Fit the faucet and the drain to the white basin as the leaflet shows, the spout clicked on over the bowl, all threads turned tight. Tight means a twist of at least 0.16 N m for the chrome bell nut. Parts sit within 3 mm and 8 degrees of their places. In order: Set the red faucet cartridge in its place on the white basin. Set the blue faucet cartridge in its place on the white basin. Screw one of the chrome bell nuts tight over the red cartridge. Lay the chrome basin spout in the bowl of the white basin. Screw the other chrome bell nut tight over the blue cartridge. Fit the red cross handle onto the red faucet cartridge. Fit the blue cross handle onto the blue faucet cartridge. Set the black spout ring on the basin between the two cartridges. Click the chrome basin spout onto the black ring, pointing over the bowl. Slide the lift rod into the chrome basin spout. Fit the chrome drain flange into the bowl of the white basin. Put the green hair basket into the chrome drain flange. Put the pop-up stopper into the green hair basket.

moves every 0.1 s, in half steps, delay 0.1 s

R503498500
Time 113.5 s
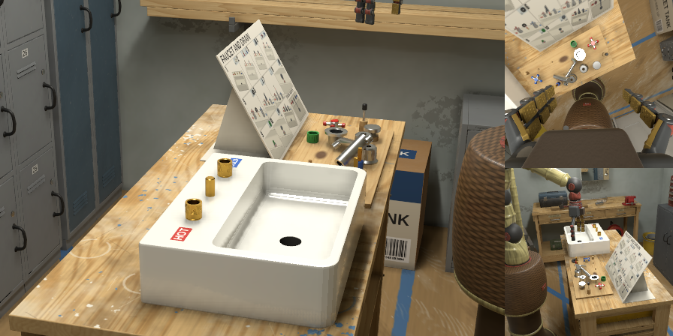C521 R581593748500600500563500577132e654487681

B498503500
B494512500
B489524500
B485534501
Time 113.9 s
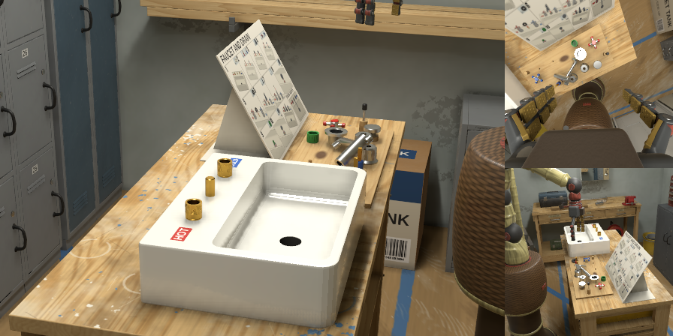C521 R580593746500600499563500577132e653487679

R498494487 B482539501
B482539501
B484535500
B487528500
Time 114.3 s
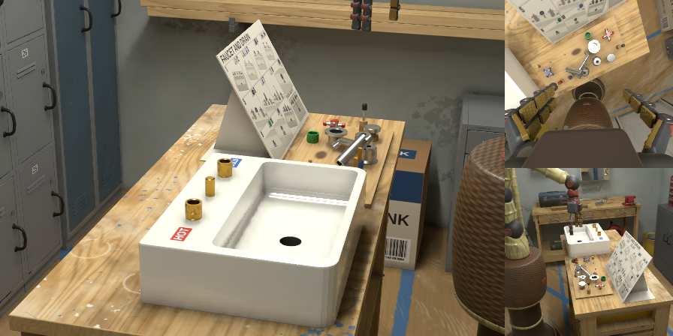C521 R575592726500600500563500578132e649487662

B492517500
hold
hold
hold
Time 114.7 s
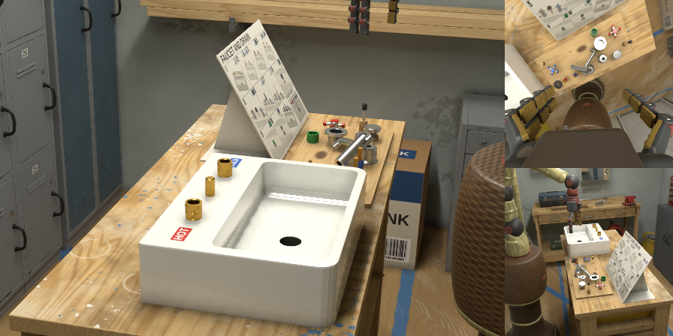C521 R574593721500600500563500577132e647488654

hold
hold
hold
hold
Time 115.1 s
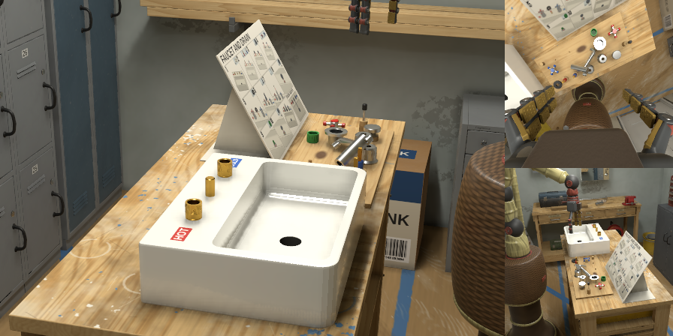C521 R574592721500600500563500577132e647487654

hold
R501498494
R497500482500500500460
R490520465500494500460
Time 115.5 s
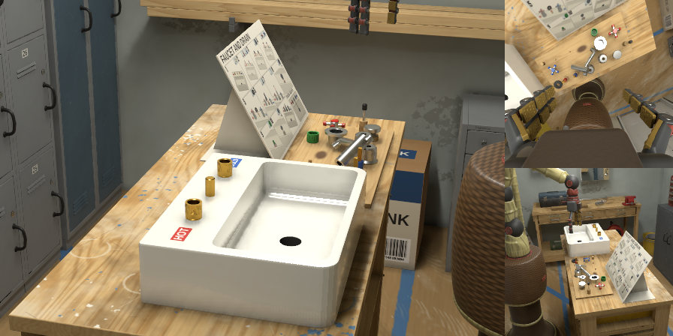C521 R573593720500600500563500577132e647487654

R484546453500490500460
R481572445500484500500
R479582442500480503460
R479586442500476503460
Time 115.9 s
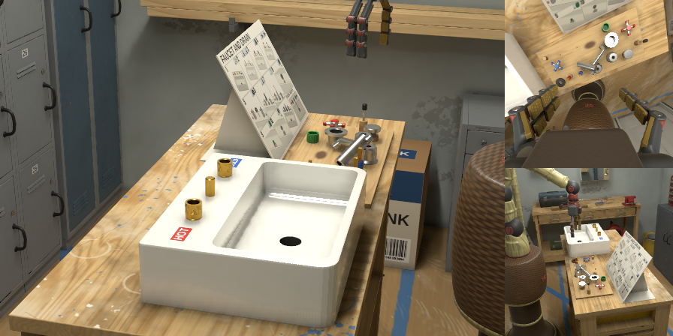C521 R569604710501600500556499583117e646488654

R480588443500476503460
R481590445498476501460
R484592445498476501460
R483590451500478503460
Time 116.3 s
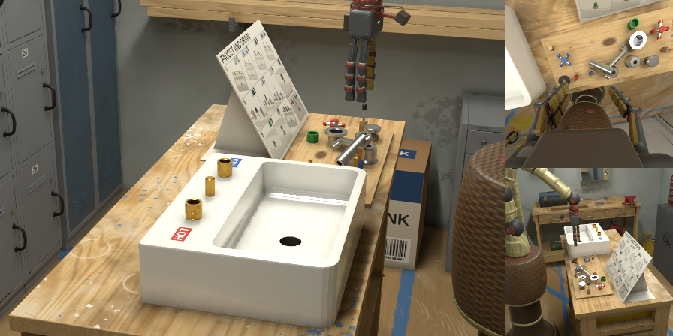C521 R565624698501600500541499591081e639491656

R485588454500480503460
R488576462500484503465
R492562471498488501500
R496544483
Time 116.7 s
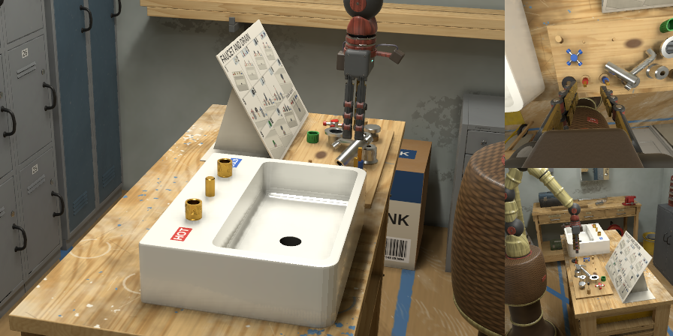C521 R561642688501600501529499596044e628495659

R500528493
R503512498500500503500
hold
hold
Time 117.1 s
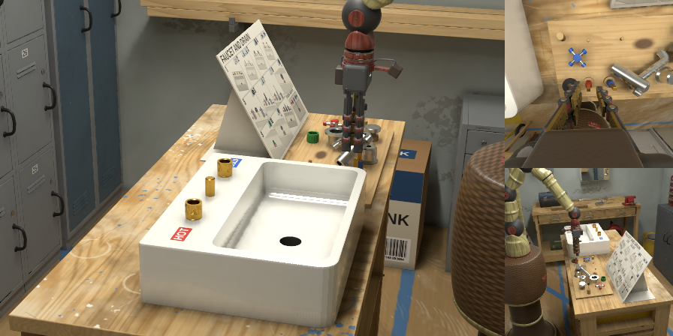C521 R561647687500600500527500596032e623497660

hold
R500496500
hold
R503494500
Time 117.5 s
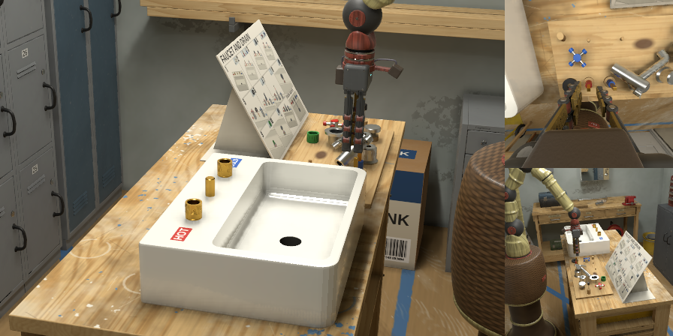C521 R560647687500600500527500596032e623497660

hold
R503494500
hold
hold
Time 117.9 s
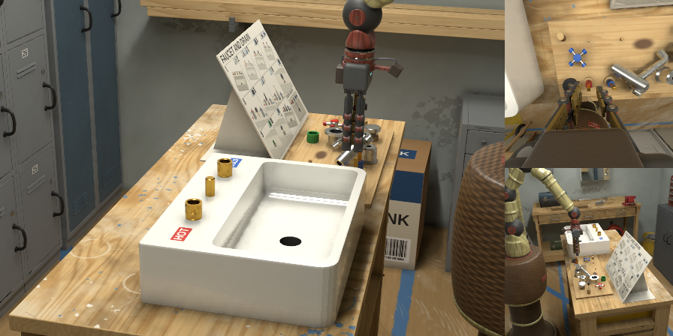C521 R561647687500600500527500596032e623497660

hold
R504514499500506500500
R504530499500510500500
R504544499500510500500
R503546500
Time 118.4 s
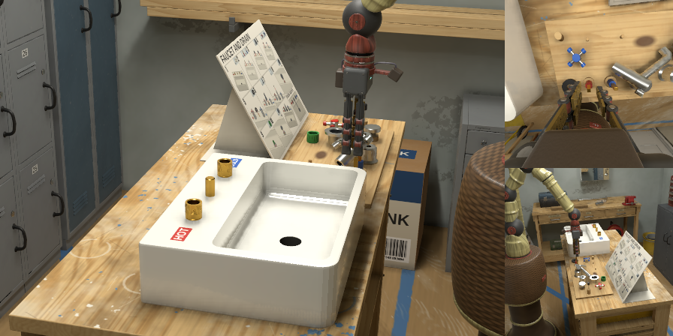C521 R561650687500600500531500595032e621498661

R504540499
R504526499
R503510500
hold
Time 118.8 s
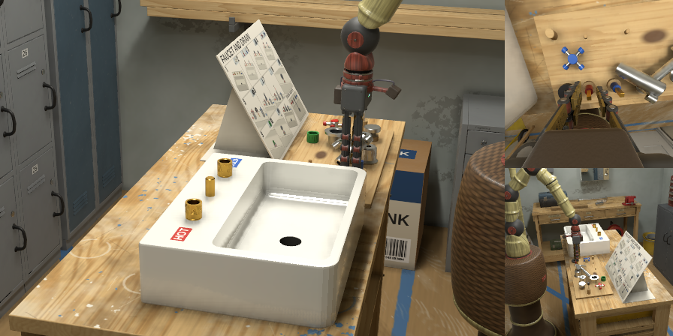C521 R561659687500600500533500594032e615502664

hold
R503498500500500500468
R503498500
hold
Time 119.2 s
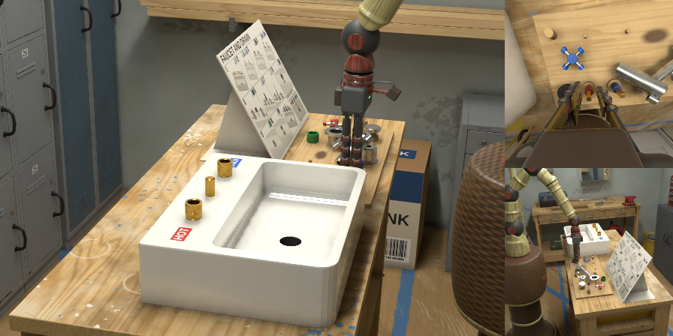C521 R561659687500600500533500594032e614502664

hold
hold
hold
hold
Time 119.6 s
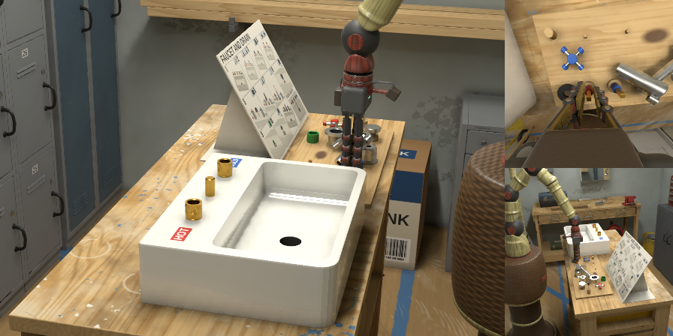C521 R561659687500600500533500594015e614502664

hold
hold
hold
hold
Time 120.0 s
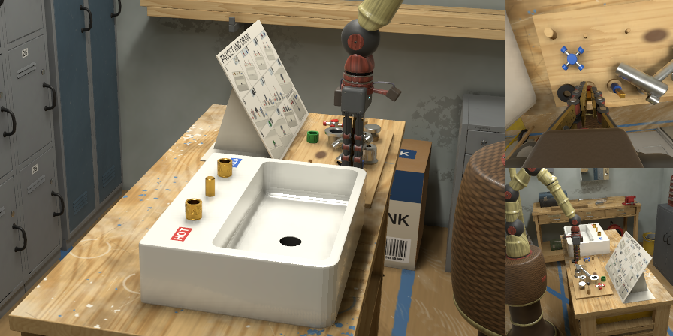C521 R561659687500600500533500594008e614503664

hold
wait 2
R506496501
hold
hold
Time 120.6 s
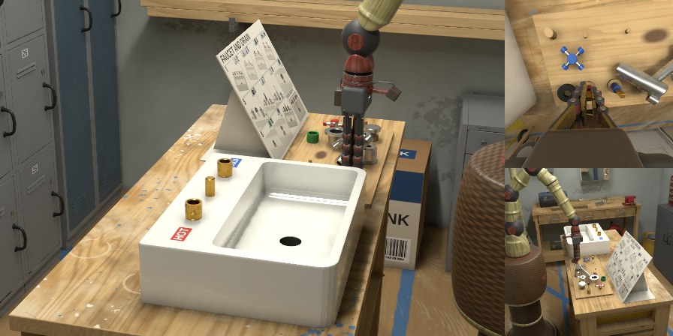C521 R561659687500600500533500594008e614502664

hold
R503482500
R500462497
R492438486
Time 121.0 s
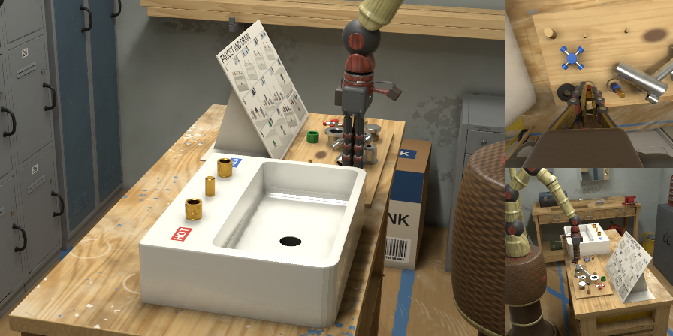C521 R561659687500600500533500594008e615502664

R480424472
R463424455
R447432439498498501500
R441440429
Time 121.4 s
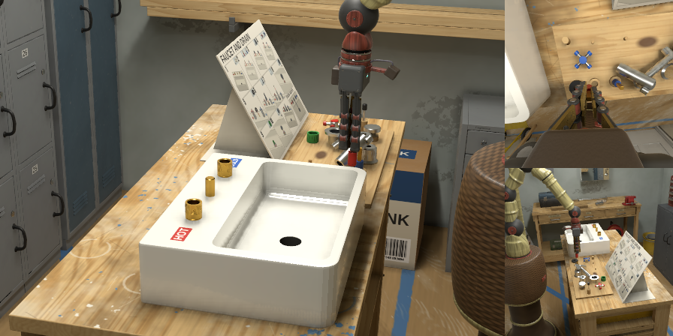C521 R557645681500600501533499594008e623497658

R438446426498498501500
R438452426497498500500
R437454424497498500500
R436458423498498501500
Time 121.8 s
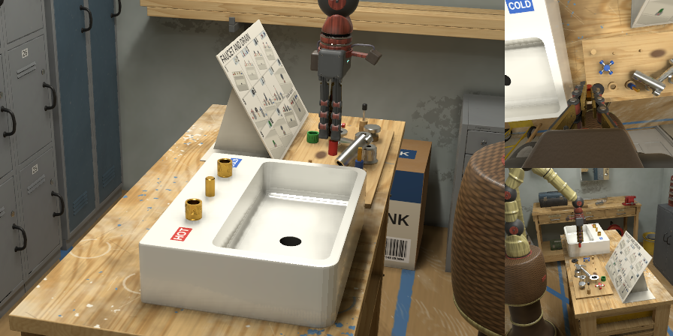C521 R544634666500600501532499595008e622495652

R435460421498498501500
R434464420498498501500
R432464421498498501500
R434468420498496501500
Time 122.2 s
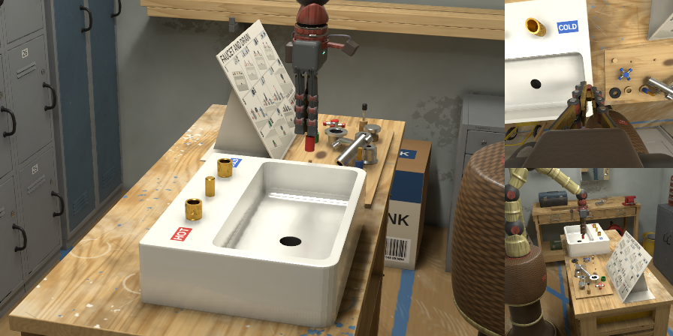C521 R529626649500600501530499595008e616496647

R434468420
R436470420
R434472420498498501500
R434476420
